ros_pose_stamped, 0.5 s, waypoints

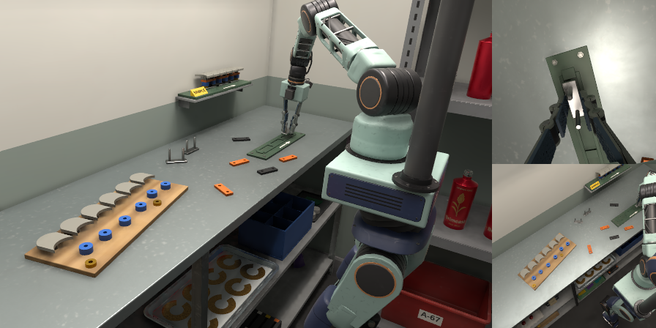R 481 -489 49, 9 -5 -99, -100 0 -9, 23. Base. Camera -156 963 531, 46 -80 -38, -86 -51 6
pose: {position: {x: 0.4814, y: -0.4887, z: 0.0494}, orientation: {x: -0.705, y: 0.708, z: -0.050, w: 0.014}}
gripper: {position: 0.0232}
base: {forward: 0.0000, left: 0.0000, turn_left: 0.000}

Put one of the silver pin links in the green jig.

pose: {position: {x: 0.4814, y: -0.4887, z: 0.0394}, orientation: {x: -0.704, y: 0.708, z: -0.050, w: 0.014}}
gripper: {position: 0.0123}
base: {forward: 0.0001, left: 0.0006, turn_left: 0.000}
